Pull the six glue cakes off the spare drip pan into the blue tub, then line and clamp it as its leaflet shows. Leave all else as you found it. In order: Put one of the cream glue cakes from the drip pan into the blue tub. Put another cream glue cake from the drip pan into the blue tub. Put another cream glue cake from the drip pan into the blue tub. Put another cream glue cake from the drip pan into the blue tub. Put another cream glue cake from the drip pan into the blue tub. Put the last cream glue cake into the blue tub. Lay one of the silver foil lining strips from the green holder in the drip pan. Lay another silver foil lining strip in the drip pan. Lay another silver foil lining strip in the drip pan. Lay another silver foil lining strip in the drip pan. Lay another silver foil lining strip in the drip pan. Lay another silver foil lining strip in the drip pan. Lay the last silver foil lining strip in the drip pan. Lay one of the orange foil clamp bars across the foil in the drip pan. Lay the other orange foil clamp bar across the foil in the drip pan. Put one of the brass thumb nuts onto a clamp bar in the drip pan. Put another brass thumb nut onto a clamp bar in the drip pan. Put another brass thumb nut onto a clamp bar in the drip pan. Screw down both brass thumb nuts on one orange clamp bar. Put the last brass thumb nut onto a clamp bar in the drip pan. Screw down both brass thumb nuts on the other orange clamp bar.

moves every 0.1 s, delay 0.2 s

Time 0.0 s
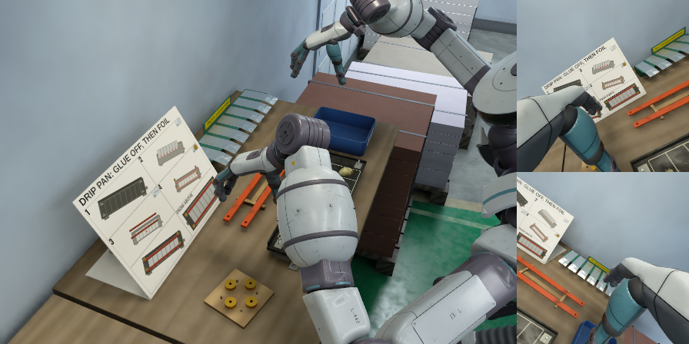C539 R545668572499600500407499536119t521486652i530630654m506630655e645661635 L497691463500600500593500464119t522514652i530370654m506370654e543691354

hold
R500498500 L500498500
R500494500e496501499 L500493500e498502504
R501488500e494500498 L501487500e498500507
R501483500e495494498 L500483500e499495507
R501478499e496488497 L500479500e499490507
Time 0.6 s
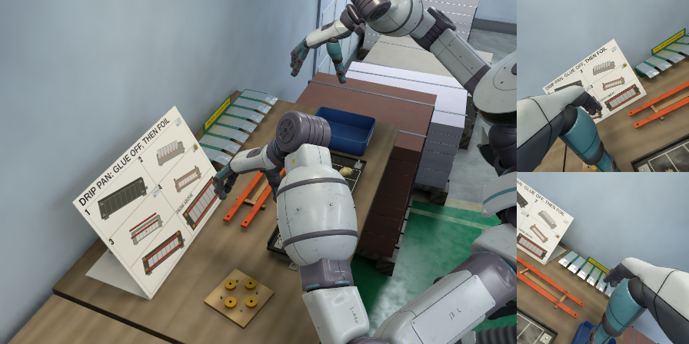C539 R545666572499600500407499536119t521486652i530630654m506630655e644661635 L497689463500600500593500464119t522514652i530370654m506370654e543691355

R501474499e495485496 L501475500e498488508
R500474500e495484496 L500473500500500501500e498486508
R499477500e497484497 L500477500e499485506
R500481500e499485498 L500481500e500486504
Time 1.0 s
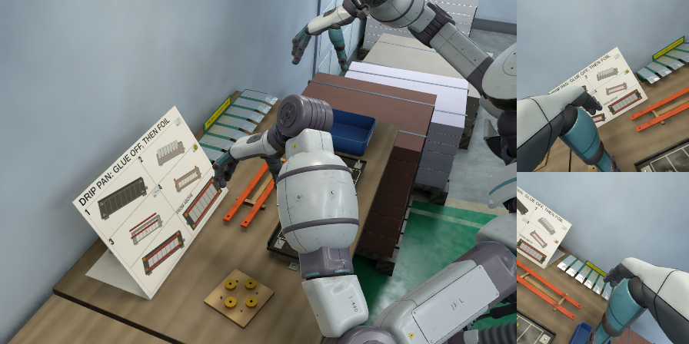C539 R545655572499600500407499536119t521486652i530630654m506630655e642657634 L497678463500600500593500464119t522514652i530370654m506370654e542687358

R500481500500500501500e499485498 L500481500e500486504
R500480500e500484498 L500481500e500485504
R500481500e499484498 L500481500e500486504
R500482500e499484498 L500481500e501485503
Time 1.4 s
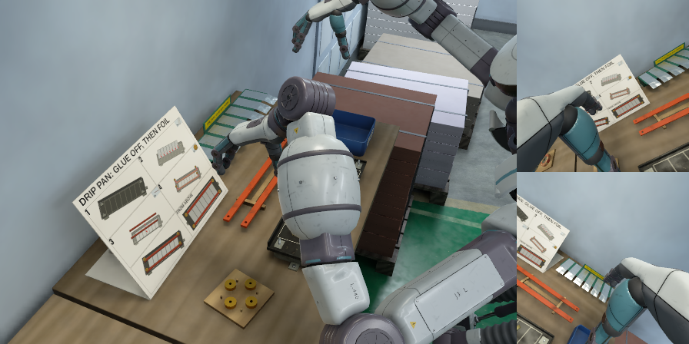C539 R545646572498600500407499536119t521486652i530630654m506630655e641650633 L497669463500600500593501464119t522514652i530370654m506370654e542681360

R500480500e500482498 L500480500e501483503
R500480500e500481498 L500480500e501483503
R500480499e500481498 L500479500e501483503
R500478500e500480498 L500479500e501483503
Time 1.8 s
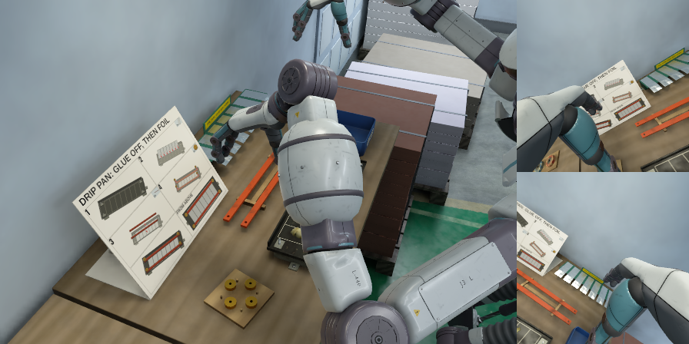C539 R545637572499600500407499536119t521486652i530630654m506630655e641643632 L497661463500600500593500464119t522514652i530370654m506370654e542674362

R500479500e500481498 L500479500e501483503
R501480500e501482498 L500480500e502484503
R500480500e502480498 L500480500e503482502
R500480500501500500500e502479497 L500479500e503481502
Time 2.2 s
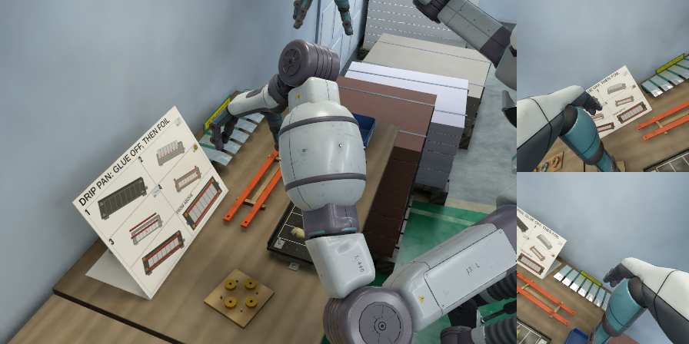C539 R545628572499600500407499536119t521486652i530630654m506630655e641634631 L497651463500600500593501464119t522514652i530370654m506370654e543667363

R500480500e502480497 L500480500e503483503
R500482500e503481497 L500482500e504484503
R499486500e505482498 L500486500e506485502
R499492500e505486498 L500491501e506489501
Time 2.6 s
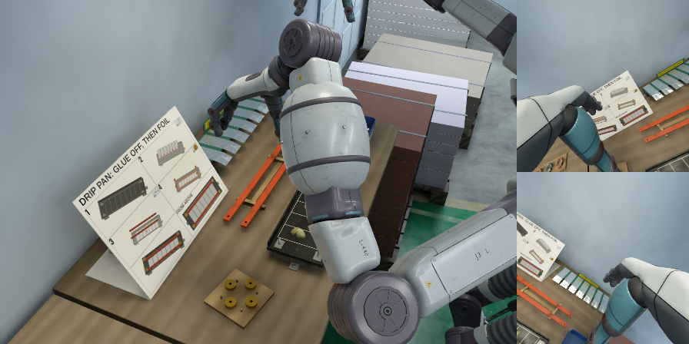C539 R545619572498600501407498536119t521486652i530630654m506630655e642625630 L497643463500600500593500464119t522514652i530370654m506370654e544659365

R499498500499500499500 L499498501e503498503
R499502501 L499503500500500499500e500504504
R498501501
hold
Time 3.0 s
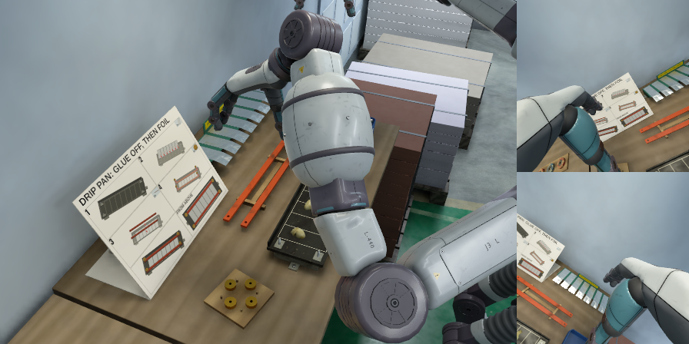C539 R545617572500600500407500536119t521486652i530630654m506630655e644620629 L497640463500600500593500464119t522514652i530370654m506370654e546655365

hold
hold
B496498499
B485493496
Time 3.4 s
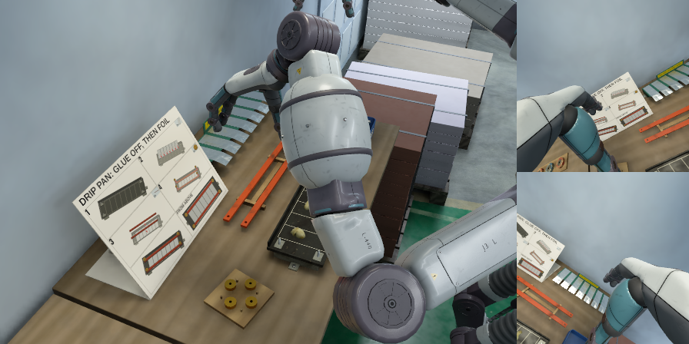C539 R545617572500600500407500536119t521486652i530630654m506630655e643620629 L497640463501600500593500464119t522514652i530370654m506370654e546656366

B471487492
B459482489
B454480487
B457481488
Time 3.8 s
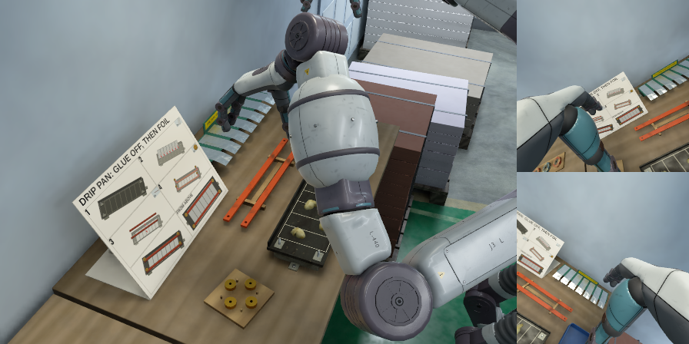C539 R553618574501600500407501538119t521486652i530630654m506630655e652620630 L503642466502600500593499462119t522514652i530370654m506370654e552656368

B468485491
B483492496
hold
hold
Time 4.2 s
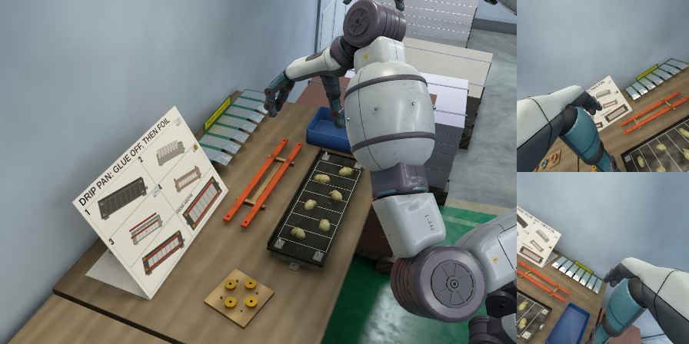C539 R581616580498600500409499541119t521486652i530630654m506630655e678620632 L527638473499600500591501459119t522514652i530370654m506370654e568656373

hold
hold
hold
hold
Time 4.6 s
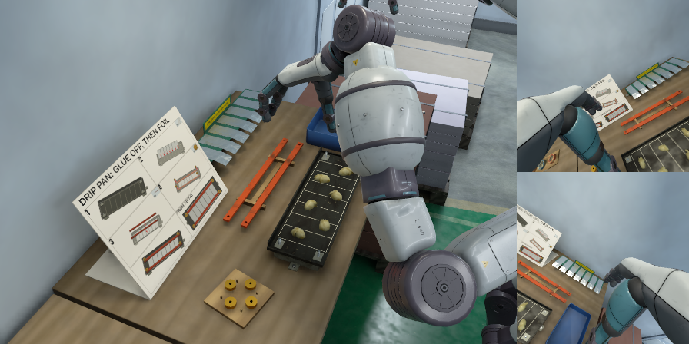C539 R576618579500600500409500541119t521486652i530630654m506630655e678620632 L523641473501600500591499459119t522514652i530370654m506370654e569656373

hold
hold
hold
R500500500 L500500500
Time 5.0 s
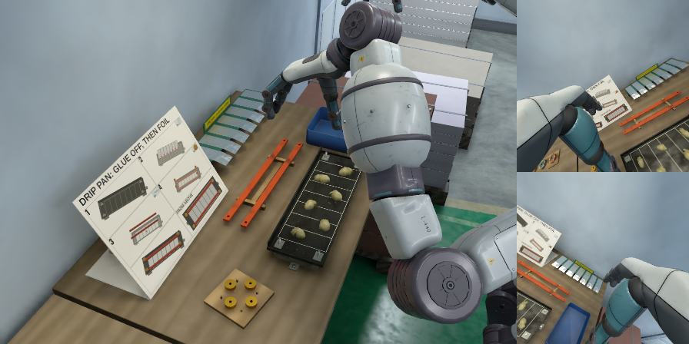C539 R578617579499600500409499541119t521486652i530630654m506630655e679620632 L524640473500600500591500459119t522514652i530370654m506370654e569656373

hold
R502500499499500500500
R500501497498500500500
R499503495496500500500
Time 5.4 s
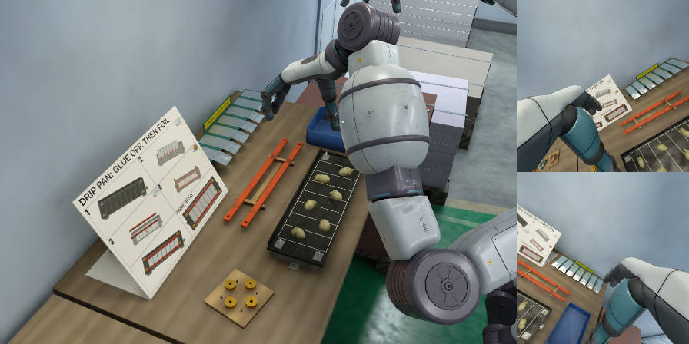C539 R578617579499600500409500541119t521486652i530630654m506630655e679620632 L524640473500600500591500459119t522514652i530370654m506370654e569656373

R499503494494501500500e503500501
R501503492493501500500e506498502
R502503490492501499500e505499502
R502504488490501499500e503501501
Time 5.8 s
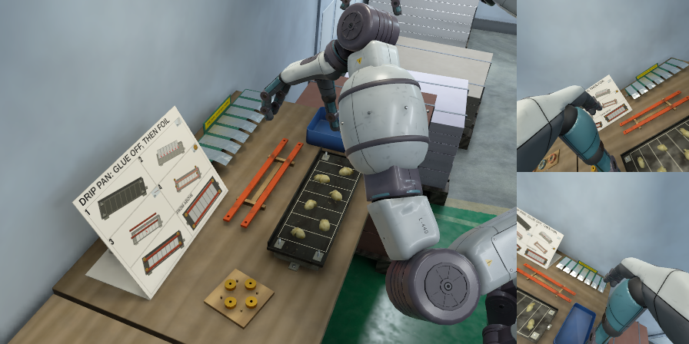C539 R577618577499600493409502542119t521486652i530630654m506630655e679621632 L524640473501600500591500459119t522514652i530370654m506370654e569656373

R502505487488502499500e506501502
R502505485486503499500e508502503
R503503483484503498500e508502503
R504502481483503497500e506501502
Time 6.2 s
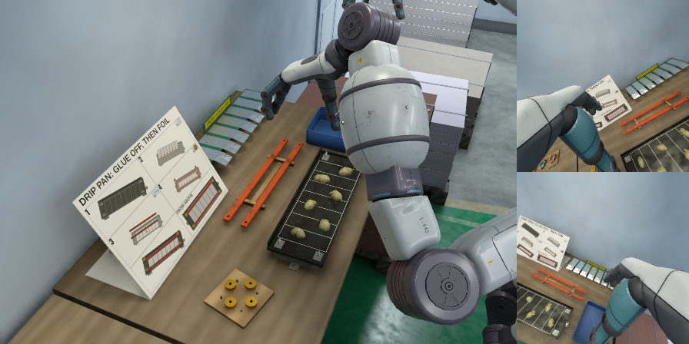C539 R578620570500597477410510543119t521486652i530630654m506630655e681621633 L524640473500600500591500459119t522514652i530370654m506370654e569656373

R504501480481504497500e509501503
R505500479479505496500e510502503
R505497479478506495500e510502503
R506495479476507494500e511501503
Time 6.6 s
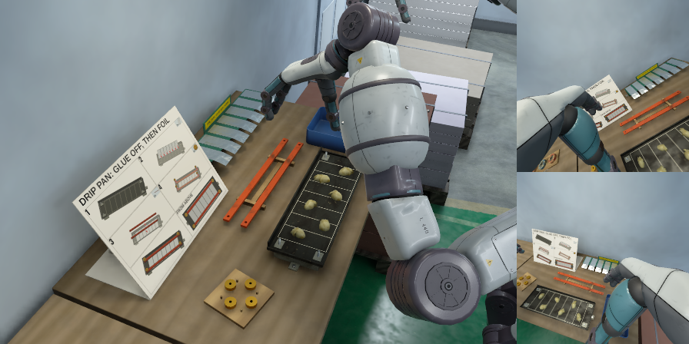C539 R580621561502588452413525543119t521486652i530630654m506630655e684621634 L524640473501600500591500459119t522514652i530370654m506370654e569656373

R506494479475508492500e512503504
R506489480473509491500e511503503
R506485480472510489500e511503503
R506483482471510487500e511503503
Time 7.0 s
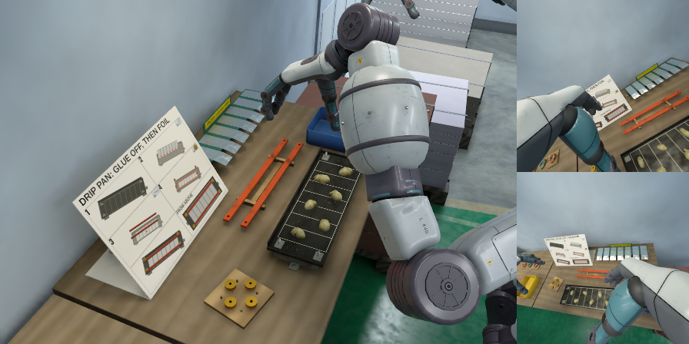C539 R582617550503566425421548539119t521486652i530630654m506630654e689622635 L524640473501600500591500459119t522514652i530370654m506370654e569656373

R505481485470511486500e513502503
R503477489468512484500e516504504
R502475492467513482500e514505503
R500473497467513480500e514505503
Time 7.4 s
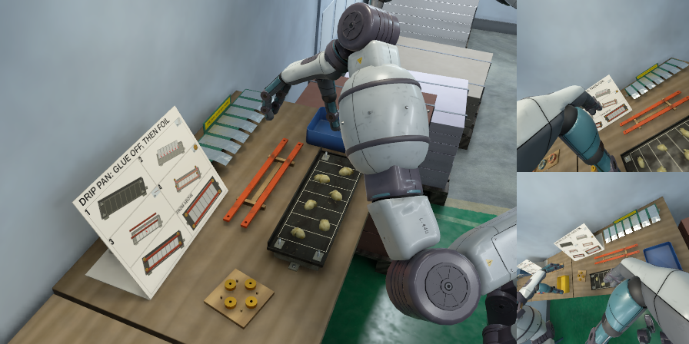C539 R584608541498527404438576523119t521486652i530630654m506630654e694623636 L524640473501600500591500459119t522514652i530370654m506370654e569656373

R497472502466513478500e515503503
R495471507464513476500e517502503
R492471512463512474500e517503503
R489472516462512473500e514503502
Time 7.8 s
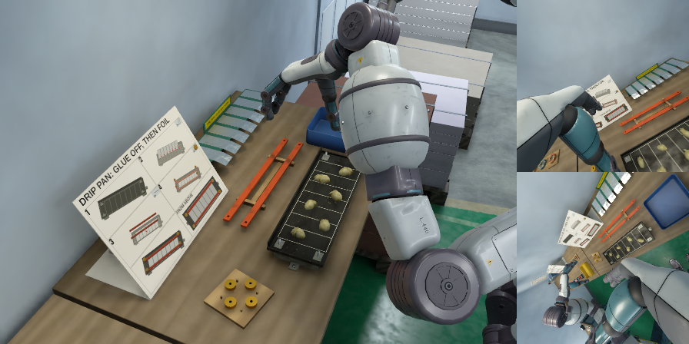C539 R583593541479480404467593488119t521486652i530630654m506630654e700624637 L524640473501600500591500459119t522514652i530370654m506370654e569656373

R485475519461512470500e513503502
R481479520460512467500e509502501
R477484519459511466500e507502501
R474492514460509466500
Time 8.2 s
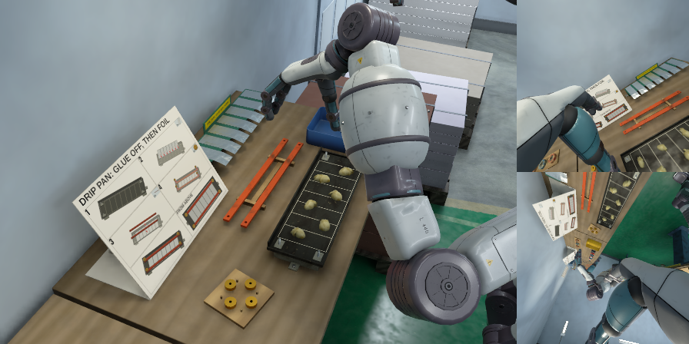C539 R576580549447448433498579439119t521486652i530630654m506630654e706624638 L524640473501600500591500459119t522514652i530370654m506370654e569656373

R472498508462508467500
R471504502464507467500
R472510497465506468500
R474514493466506468500
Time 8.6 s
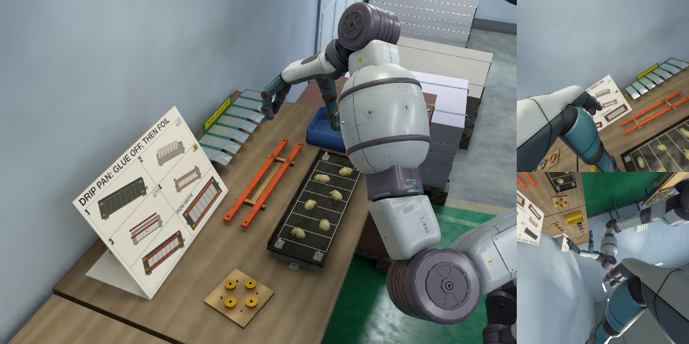C539 R563577556415455473516527405119t521486652i530630654m506630654e705624638 L524640473500600500591500459119t522514652i530370654m506370654e569656373

R476518490466506468500
R479522488467507469500
R481527486467507470500
R482530485467507470500e481495496
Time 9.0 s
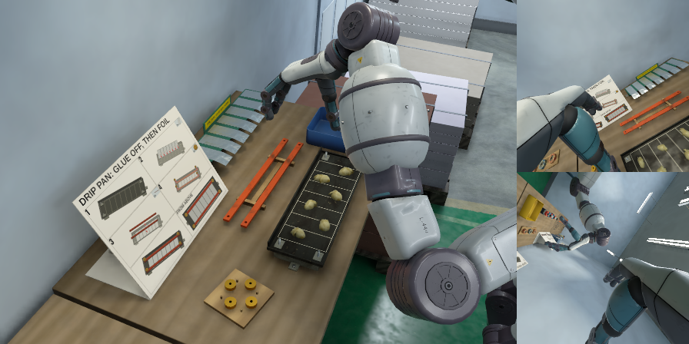C539 R551585554400493495507470405119t521486652i530630654m506630654e699621637 L524640473500600500591500459119t522514652i530370654m506370654e569656373

R484534484467508470500e479491494
R487535484468510470500e481491495
R490538483469511470500e478492493
R493541483470513471500e478493493
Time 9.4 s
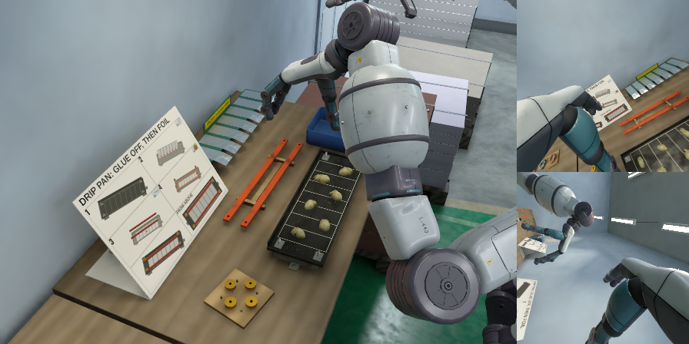C539 R544601548407536499474431432119t521486652i530630654m506630654e691619635 L524640473500600500591500459119t522514652i530370654m506370654e569656374

R496543483471515472500e478490492
R498546483473516472500e476492491
R501546483476517473500e476490490
R505546484478519474500e476489489
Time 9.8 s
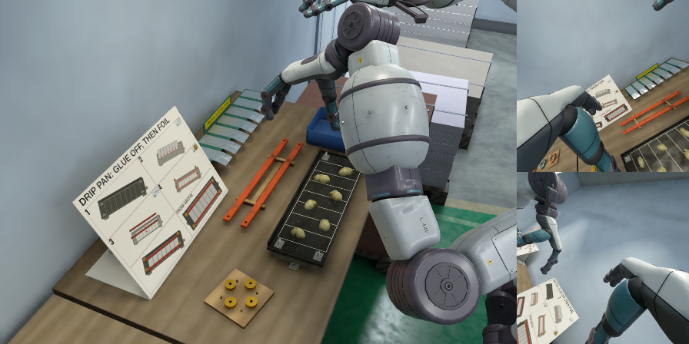C539 R542620541429570490434429475119t521486652i530630654m506630654e682615632 L524640473501600500591500459119t522514652i530370654m506370654e569656374

R509545486481521475500e476491489
R513545487484521476500e476491488
R515542489486522478500e477491488
R518539492489522479500e478490487
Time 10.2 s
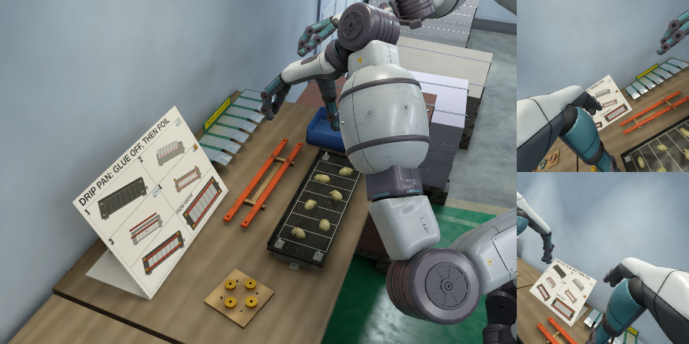C539 R546641534455587479411458517119t521486652i530630654m506630654e672612628 L524640473501600500591500459119t522514652i530370654m506370654e569656373

R520537494492522480500e478492487
R522533496494522482500e479490486
R524532498497522484500e480492487
R524525500499521486500e481492486
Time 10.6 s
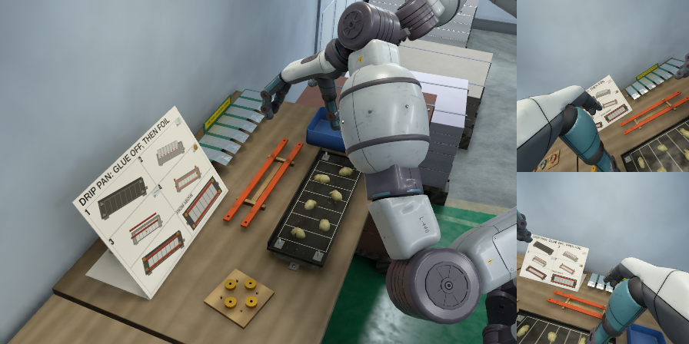C539 R554658531475593474415491552119t521486652i530630654m506630654e663609623 L524640473500600500591500459119t522514652i530370654m506370654e569655373

R524523501501519486500e482490486
R524520502502518488500e483491486
R523517503503517489500e483494486
R522514504504516491500e485493487
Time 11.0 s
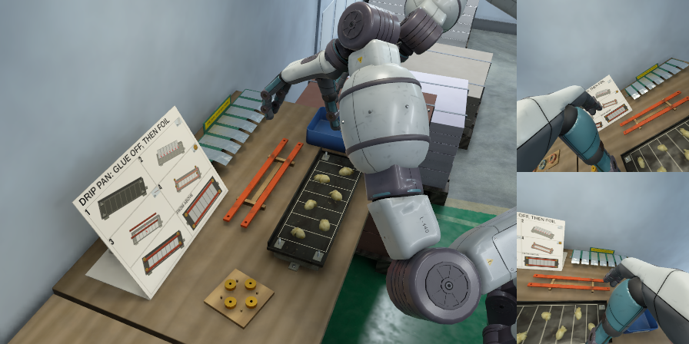C539 R565670531486596477434508575119t521486652i530630654m506630654e656607619 L524640473500600500591500459119t522514652i530370654m506370654e569655373

R520511504505515492500
R519508504506513493500
R518506504506511494500
R516505504505510495500
